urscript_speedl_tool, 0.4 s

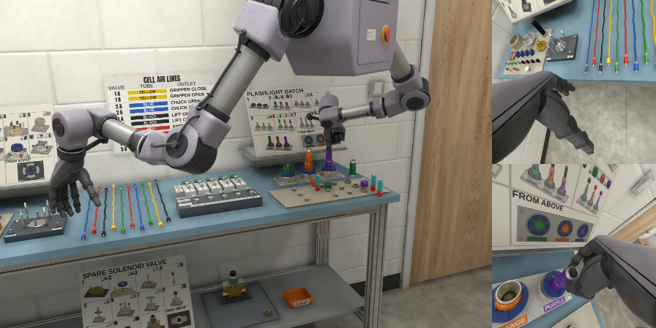R 342 417 1627, -1 100 0, 45 1 89, 10, tips 13 28 124, 22 63 125, 5 44 68, -11 40 61, -27 37 55. L -431 381 964, 32 93 -19, 78 -37 -51, 96, tips 15 12 123, 26 -105 124, 5 -106 125, -16 -106 122, -40 -102 103. Base. Camera 1402, -1 28 96, 100 3 0

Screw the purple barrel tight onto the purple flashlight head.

speedl(in_tool([0.002, -0.009, 0.001, 0.01, 0.00, 1.44]), a=5) # right
rq_move(255) # right
set_thumb([0.000, 0.000, 0.000]) # right
set_index([0.000, -0.003, 0.001]) # right
set_middle([0.000, 0.001, -0.011]) # right
set_ring([0.000, 0.003, -0.007]) # right
set_little([0.000, 0.003, -0.006]) # right
speedl(in_tool([0.000, 0.000, 0.000, 0.00, 0.00, 0.00]), a=5) # left
rq_move(0) # left
set_thumb([0.000, 0.000, 0.000]) # left
set_index([0.000, 0.000, 0.000]) # left
set_middle([0.000, 0.000, 0.000]) # left
set_ring([0.000, 0.000, 0.000]) # left
set_little([0.000, 0.000, 0.000]) # left
set_base([0.000, 0.000, 0.000])
